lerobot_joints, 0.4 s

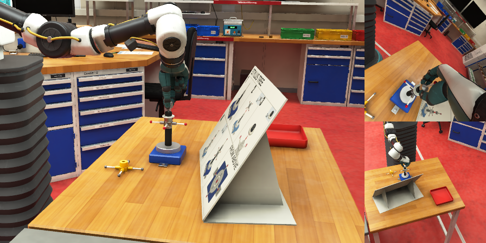R joints 62 14 46 46 -108 -85, 600 -262 165, 1 0 -100, 5 100 0, 14, tips 15 33 124, 23 63 125, 6 63 125, -11 43 56, -22 42 51. Torso joints 408. Base. Camera 619 -1398 437, 2 96 -28, 100 -1 2
{"j1.pos": 62.3, "j2.pos": 13.7, "j3.pos": 45.5, "j4.pos": 45.8, "j5.pos": -107.9, "j6.pos": -84.9, "grip.pos": 15, "thumb_x.pos": 15.3, "thumb_y.pos": 33.4, "thumb_z.pos": 123.9, "index_x.pos": 23.1, "index_y.pos": 62.5, "index_z.pos": 124.7, "middle_x.pos": 5.6, "middle_y.pos": 63.3, "middle_z.pos": 125.0, "ring_x.pos": -10.6, "ring_y.pos": 43.1, "ring_z.pos": 56.0, "little_x.pos": -22.1, "little_y.pos": 41.8, "little_z.pos": 50.7, "t1.pos": 408.1, "forward.pos": 0.0, "left.pos": 0.0, "turn_left.pos": 0.0}

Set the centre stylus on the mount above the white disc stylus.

{"j1.pos": 65.3, "j2.pos": 13.2, "j3.pos": 38.0, "j4.pos": 44.1, "j5.pos": -106.9, "j6.pos": -90.8, "grip.pos": 0, "thumb_x.pos": 15.5, "thumb_y.pos": 45.9, "thumb_z.pos": 120.7, "index_x.pos": 22.4, "index_y.pos": 58.0, "index_z.pos": 123.5, "middle_x.pos": 5.5, "middle_y.pos": 55.3, "middle_z.pos": 121.9, "ring_x.pos": -10.8, "ring_y.pos": 43.4, "ring_z.pos": 55.9, "little_x.pos": -21.7, "little_y.pos": 41.8, "little_z.pos": 50.6, "t1.pos": 408.1, "forward.pos": 0.0, "left.pos": 0.2, "turn_left.pos": 0.0}
